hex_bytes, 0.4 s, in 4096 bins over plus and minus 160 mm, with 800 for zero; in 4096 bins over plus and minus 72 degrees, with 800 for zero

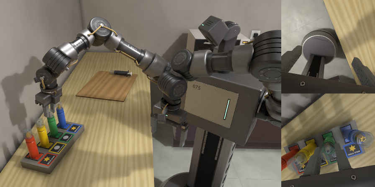R -406 572 829, -20 98 9, 40 -1 92, 29. L 104 529 622, 0 100 0, -79 0 62, 110. Base. Camera 742, 1 49 87, 100 -1 0

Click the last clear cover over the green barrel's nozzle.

7E8801829800800800FFF800800800800800800000800800800
